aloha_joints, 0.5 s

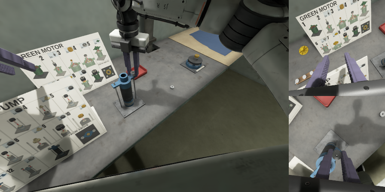R joints 100 9 -91 67 -81 94 86, 528 -21 214, 1 0 -100, -46 -89 -1, 24. L joints 97 70 -63 128 -100 100 62, 455 314 332, 56 9 -82, 15 -99 0, 43. Torso joints 387. Base. Camera 144 -12 528, 60 -10 -79, -16 -99 0
[1.694, 1.219, -1.108, 2.225, -1.743, 1.745, 1.075, 0.34, 1.753, 0.151, -1.591, 1.176, -1.413, 1.639, 1.502, 0.18, 0.387, 0.000, 0.000, 0.000]

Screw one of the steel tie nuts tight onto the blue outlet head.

[1.695, 1.218, -1.108, 2.225, -1.742, 1.745, 1.075, 0.34, 1.791, 0.144, -1.657, 1.163, -1.346, 1.609, 2.587, 0.00, 0.387, 0.000, 0.000, 0.000]
